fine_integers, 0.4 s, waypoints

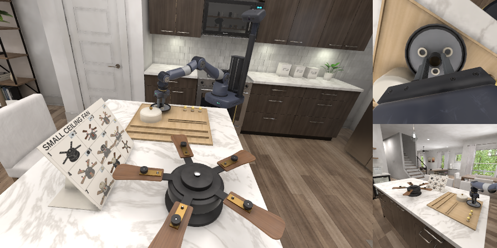R 725 -57 54, -1 -17 -99, -100 -1 1, 33. Base. Camera 1516 1024 614, -62 -62 -47, -73 68 7
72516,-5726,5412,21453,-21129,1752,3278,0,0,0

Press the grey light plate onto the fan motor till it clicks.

72220,-3407,13474,21933,-20675,1792,2287,-1,-2,1
